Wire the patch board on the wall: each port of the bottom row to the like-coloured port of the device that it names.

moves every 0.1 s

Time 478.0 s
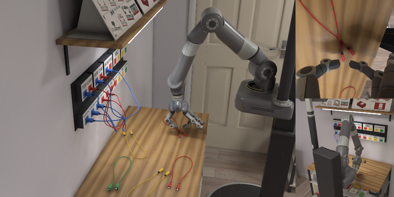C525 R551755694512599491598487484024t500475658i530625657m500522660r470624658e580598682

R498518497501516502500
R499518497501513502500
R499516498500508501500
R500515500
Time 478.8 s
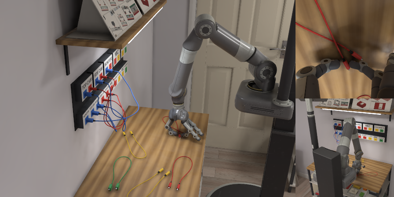C525 R550768693506599490592490462023t500476657i530625657m500522660r470624658e574606685

R501503500t500500501
hold
Rt500499502
Rt500499503
hold
Rt500498503
Rt500498503
hold
Rt500502502m500496500
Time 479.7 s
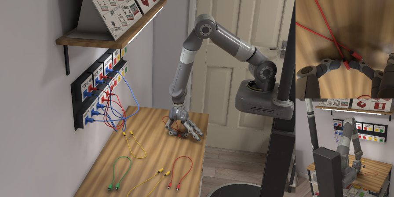C525 R550768693506599490592491462022t500476657i530625657m500522660r470624658e574606686

R503503499t500504501m500495500
R504503498m500495500
Rt500503501m500495500
Rt500502501m500495500
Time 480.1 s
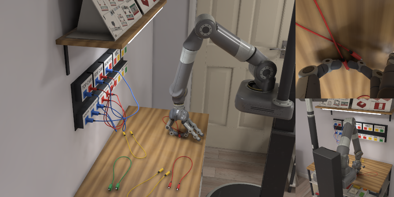C525 R550768693506599490592491462015t500480657i530625657m500518660r470624658e574606686

Rt500502501m500495500
Rt500503501m500495500
Rt500499501m500499500
Rt500501499i500498501m500496497r500499500
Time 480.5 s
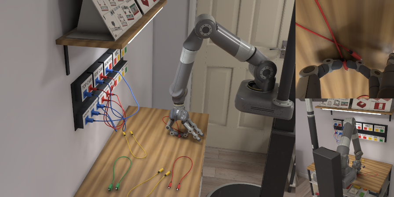C525 R550768693506599490592491462009t500481657i530625657m500514661r470624658e574606686

Rt500502499i500497502m500494497r500498501
R502501500i500497503r500498501
R501497500i500496504m500496499r500501499
R501493500i500496504
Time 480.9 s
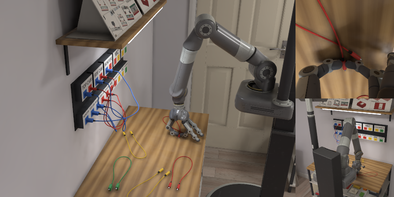C525 R551768693506599490592490462006t500482657i530622659m500511659r470617664e574606685

R500485500t500503500i500498502m500497499
R500478500t500504499m500496498r500503497
R501475500m500495498
R500478500t500505498m500493497r500502498
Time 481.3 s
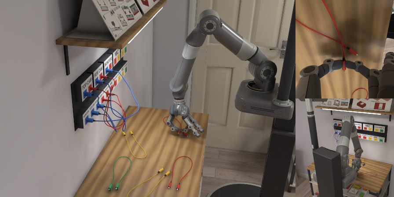C525 R551760693506599490592490462005t500483657i530620662m500511659r470616665e579599683

R500485500i500499500
R500492499t500506498i500499501m500492496r500504497
Rt500506497m500491495
Rt500507497i500496503m500490495r500504497
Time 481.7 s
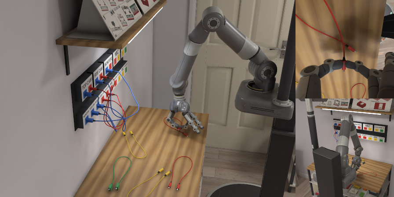C525 R551755693506599490592490462004t500484657i530619662m500511660r470616664e582596681

Ri500498501m500489494r500501499
hold
Rt500508496i500497502m500487493
Ri500494504m500486493r500498501
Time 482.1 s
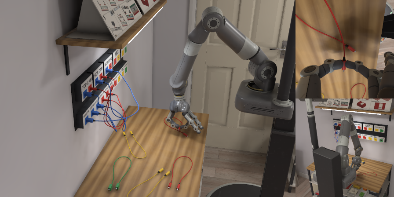C525 R551755693507599490592490462003t500484657i530616664m500511660r470617664e582596681

R499501501t500509495m500485492r500497502
R497502501r500496503
R491506501t500510494i500497502m500484490r500495504
R484511501e489513504
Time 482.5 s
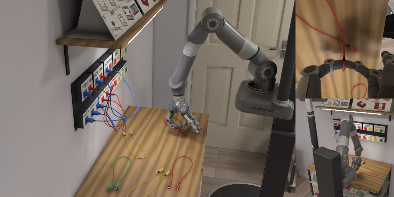C525 R549757693507599490592490462003t500484658i530610668m500510660r470613666e580598681

R482514502e487516504
R484515502t500511493i500498501m500482489r500500499
R489515501
R494516500t500512493i500497502m500481488r500500499
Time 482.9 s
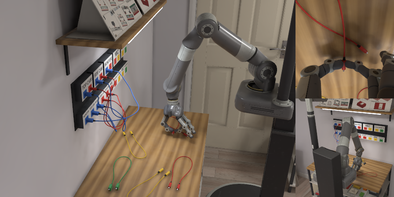C525 R542763694507599490592490462003t500484658i530608669m500510660r470610668e575605682

R498515500t500513492r500495503
R500513500i500498502m500480487
R501508501
R500505501t500514492i500498501m500478486r500496502
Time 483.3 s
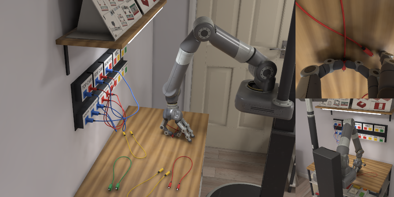C525 R542768694507599490592490462003t500484657i530606671m500511660r470606670e572609683

hold
Rt500514492m500477485r500497502
Rt500514491i500497502m500476484
hold
Rt500514492i500496502m500477485r500498501
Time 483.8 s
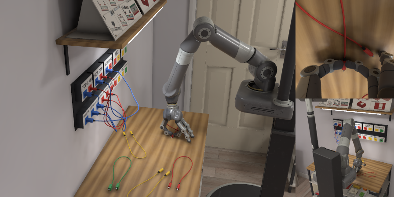C525 R541768694507599490592490462003t500484657i530605671m500511660r470603673e572609683

Rt500506497i500499500m500489495r500499500
Rt500499500i500500499m500499500r500501499
Rt500498500m500501500r500502499
R501504501t500497500m500503500
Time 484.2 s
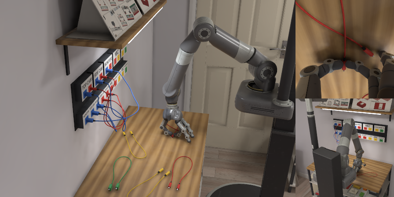C525 R541768694507599490592490462005t500483656i530606670m500512660r470603672e572609683

R501504501t500496501i500499501m500504501
Rt500491502i500507497m500510501r500508495
Rt500490502i500509494m500510500r500514491
Rt500489503i500516488m500509500r500515489
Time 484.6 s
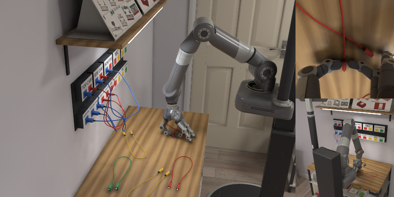C525 R542769694507599490592490462018t500480655i530614666m500521660r470613666e572609683

Rt500489504m500506500r500513490
Rt500490504i500512490m500499500r500509493
Rt500490505
Ri500505496r500503498
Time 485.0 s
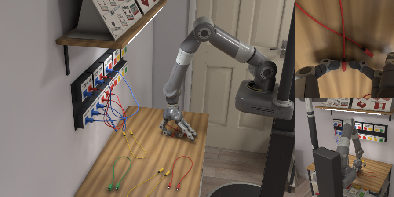C525 R542769694506599490592491462024t500475655i530624658m500522660r470624657e572609683

Rt500492506i500502498
hold
Rt500495505i500501499m500499500
Rt500502503m500495500
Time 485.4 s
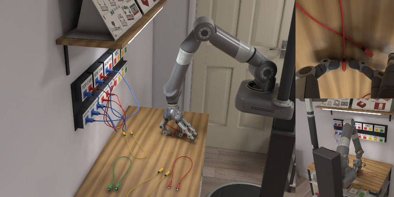C525 R542768694506599490592491462023t500475656i530624657m500521660r470625657e572609683

Rt500504502
Rm500495500
Rt500503501m500495500
Rm500495500
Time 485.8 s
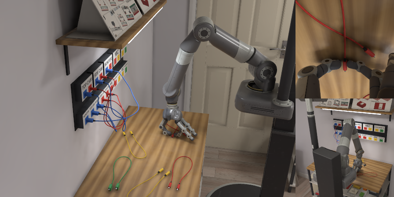C525 R541769694506599490592491462013t500479657i530625657m500515660r470625657e572609683

Rt500503501m500500501
Rt500503501m500502500
Rt500503501
Rt500503502
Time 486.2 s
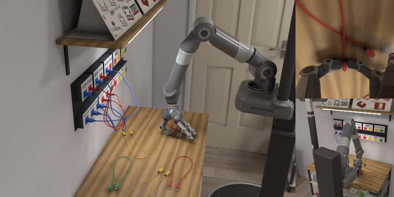C525 R541769694506599490592491462010t500482656i530625657m500516660r470625657e572609683

Rt500503502
Rt500503502
Rt500503501
Rt500499501m500498499
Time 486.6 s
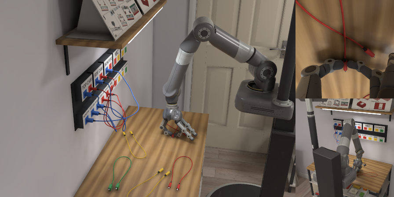C525 R541769694506599490592491462008t500485656i530625657m500516660r470625657e572609683

Rt500505497i500496503m500486493r500498502
Rt500512493i500493506m500475485r500494505
Rt500516490i500493506m500471480r500490508
Ri500492506m500474481
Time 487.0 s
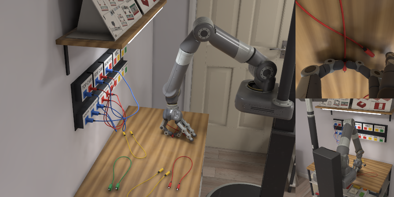C525 R541769694506599490592491462003t500486656i530618662m500512659r470617663e572609683

Rt500518490i500492506m500473482r500492506
Ri500492506r500492505
Ri500492505r500492505
Ri500492505m500472481r500492505
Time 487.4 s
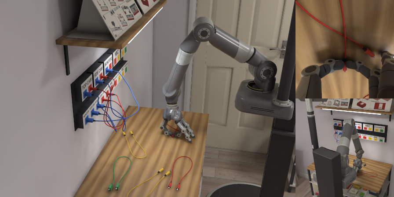C525 R541769694506599490592490462003t500487656i530609669m500513659r470608669e572609683

Ri500492505r500492505
Ri500492505r500492505
R501501500i500492505r500493504
R501499500
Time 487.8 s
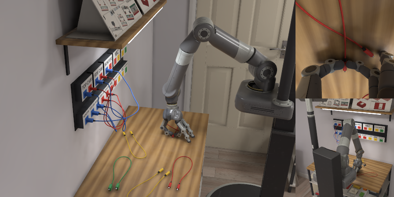C525 R542769694507599490592489462003t500487656i530606671m500513659r470601674e572609683

R500495500
R500487500
R501480500
R501476500
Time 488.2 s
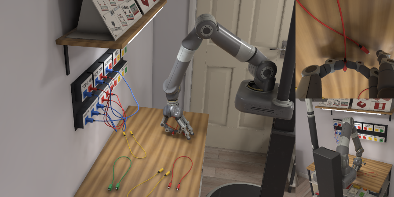C525 R542762694507599490592490462003t500487656i530601674m500513659r470599675e574605682

R500476500
R500483500
R500491500
R500496500
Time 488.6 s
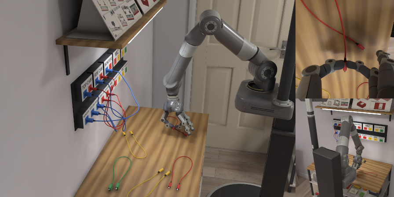C525 R542756694507599490592490462003t500487656i530601674m500513659r470599675e579600680

hold
hold
hold
R500498500
R499494500
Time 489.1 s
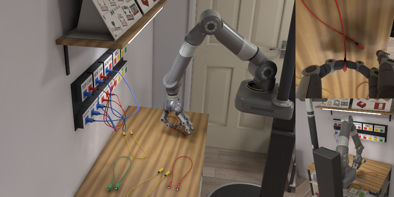C525 R542755694507599490592490462003t500487656i530601674m500513659r470598675e579599680

R498486500499502500500
R496479500497505501500
R490473500494510502500
R483469501490516502500e513484524
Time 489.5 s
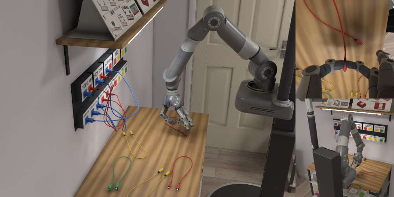C525 R539747694504599485589490455003t500487656i530601674m500513659r470598675e584594682

R475466501485522502500
R471465501482526502500
R469464501480527501500
R469464500478527500500
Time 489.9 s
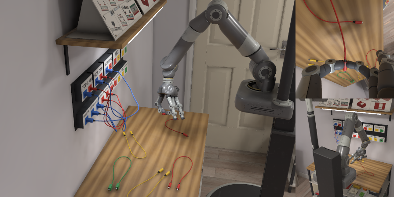C525 R527731693492592462567477430003t500487656i530601674m500513659r470598675e589589695

R469465500477526498500
R469465500476525496500
R468465500475524495500
R468465500474522494500
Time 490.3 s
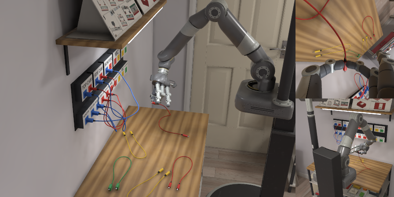C525 R513715692477576439535448422003t500487657i530601674m500513659r470598675e590590706

R469465500473521492500
R468466500472519491500
R468468500473517491500
R468471500474514491500
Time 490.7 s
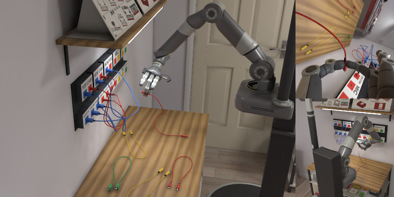C525 R501701692466555424509421439003t500487657i530601674m500513659r470598675e589595717

R469476501478511492500
R469481503483508494500
R471488503489505496500
R475494503494502498500
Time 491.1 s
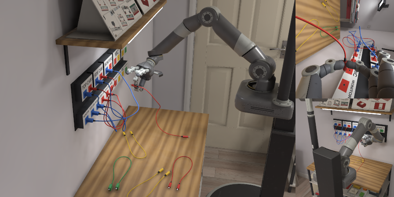C525 R486691693460536416491407465003t500487657i530601674m500513659r470598675e585603724

R480498503497501500500
R486500503
R492500502
R496500500
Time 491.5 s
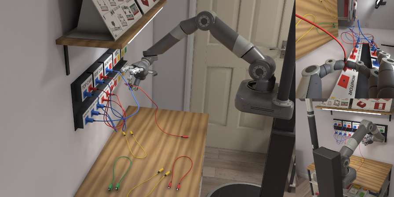C525 R479690694459534415490406467003t500487657i530601674m500513659r470598675e582608726

hold
R500500500
Rt500517488i500499500m500472481r500499500
hold
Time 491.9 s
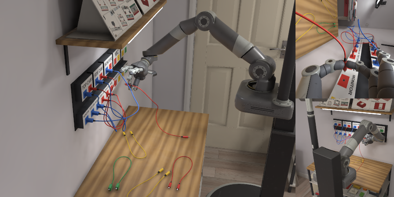C525 R478690694459533415491406467003t500487656i530600675m500513659r470598675e582608726

Rr500494502
Rr500497500
Rr500497500
Rr500497500
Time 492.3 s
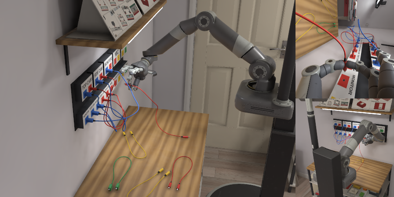C525 R478690694459533415491406467003t500487656i530599674m500513659r470593676e582608726

Rr500494501
Rr500493501
Rr500493501
hold
hold
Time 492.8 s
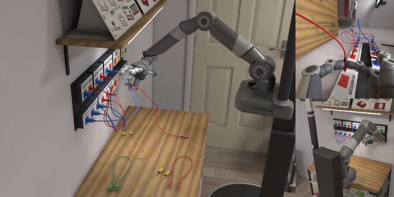C525 R478690694459533415491406467003t500487656i530599674m500513659r470585677e582608726

hold
Rr500493501
hold
Rr500493501
Rr500495500
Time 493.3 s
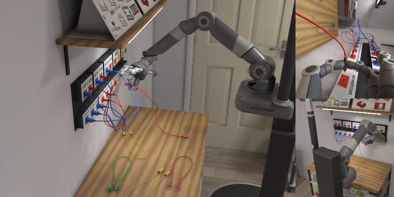C525 R478690694459533415491406467003t500487656i530599674m500513659r470576678e582608726

hold
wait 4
R498500501
R495500501
R489500502
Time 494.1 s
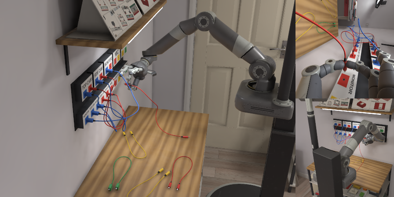C525 R478690694459533415491406467003t500487656i530599674m500513659r470574678e581609726

R484501503
R483501504
R485501504
R488500503
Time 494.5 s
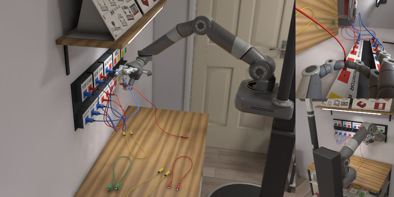C525 R470690696459534415491406467003t500487656i530599674m500513659r470574678e578615726

R490500502
R491499502
R493499502
R495499503
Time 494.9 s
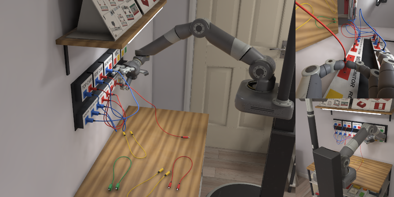C525 R467690697459534415491406467003t500487656i530599674m500513659r470574678e576618727

R496499503
R498498505
R499497507499501500500
R499497507
